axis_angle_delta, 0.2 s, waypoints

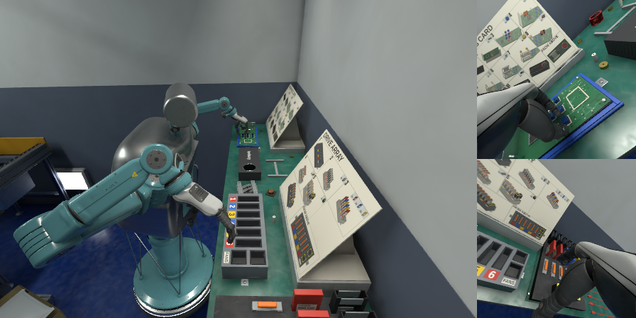R 339 -419 241, 0 0 -100, 94 -35 0, 96, tips 15 -12 123, 21 106 124, 4 106 125. L 387 569 48, 0 -1 -100, -100 -5 0, 10, tips 15 -29 125, 15 -65 126, 6 -43 74. Base. Camera 440 -841 701, -5 86 -52, 100 4 -3

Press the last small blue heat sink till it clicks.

right position: 0.0 0.0 0.0; rotation: 1.00 0.00 -0.10 0.2; thumb: 0.0 0.0 0.0; index: 0.0 0.0 0.0
left position: -1.3 0.1 -0.1; gripper: 1.0; thumb: 0.0 0.0 0.0; index: 0.0 0.0 0.0; middle: 0.0 0.0 0.0
base: 0.0 0.1 0.0
